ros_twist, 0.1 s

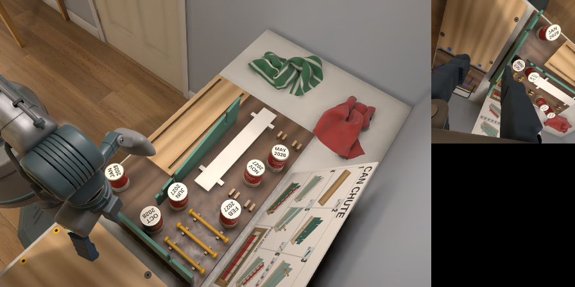R 555 -161 263, 0 0 -100, 7 100 0, 61. Base. Camera 786 -282 885, -13 50 -86, 94 33 5

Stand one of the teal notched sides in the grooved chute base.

twist: {linear: {x: 0.154, y: 0.043, z: -0.165}, angular: {x: 0.02, y: -0.07, z: -0.59}}
gripper: {position: 0.024}
cmd_vel: {linear: {x: 0.000, y: 0.000}, angular: {z: 0.00}}
